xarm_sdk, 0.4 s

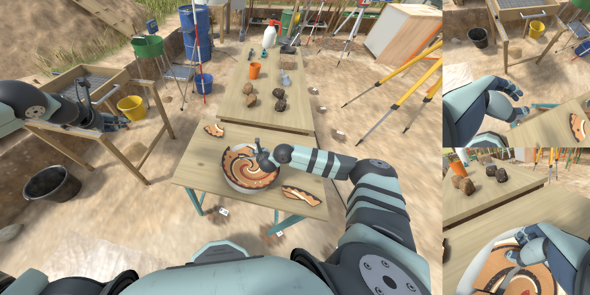R 566 -224 887, 63 48 -61, 34 -88 -34, 11, tips 13 29 104, 19 57 105, 5 47 106, -9 35 50. L 585 289 1117, 47 -64 -61, -27 -76 59, 22, tips 12 -22 104, 20 -56 105, 5 -56 105, -9 -34 55. Base. Head -6 52. Camera 148 -27 1491, 60 -5 -80, -10 -99 -1
right.set_servo_cartesian([565.5, -223.9, 886.9, -150.7, -46.0, -0.6])
right.set_gripper_position(111)
right.move_thumb(13.2, 28.9, 104.2)
right.move_index(19.2, 57.4, 104.6)
right.move_middle(5.2, 46.7, 106.5)
right.move_ring(-8.6, 35.2, 50.1)
left.set_servo_cartesian([584.6, 288.7, 1117.4, 136.1, -31.9, 7.5])
left.set_gripper_position(228)
left.move_thumb(12.4, -22.0, 104.5)
left.move_index(19.7, -56.4, 105.3)
left.move_middle(4.8, -56.1, 104.8)
left.move_ring(-8.8, -33.6, 55.4)
base.move(0.0, 0.0, 0.0)
head.move(-5.9, 51.9)

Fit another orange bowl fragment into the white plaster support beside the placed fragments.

right.set_servo_cartesian([565.6, -223.7, 886.4, -151.0, -46.0, -0.4])
right.set_gripper_position(139)
right.move_thumb(13.2, 27.9, 104.1)
right.move_index(19.2, 58.4, 104.6)
right.move_middle(5.3, 48.6, 106.5)
right.move_ring(-8.6, 35.1, 49.6)
left.set_servo_cartesian([584.9, 288.9, 1116.9, 136.1, -31.9, 7.5])
left.move_thumb(12.3, -22.0, 104.4)
left.move_index(19.7, -56.3, 105.3)
left.move_middle(4.8, -55.6, 104.7)
left.move_ring(-8.8, -33.6, 55.5)
base.move(0.0, 0.1, 0.0)
head.move(-5.8, 51.8)
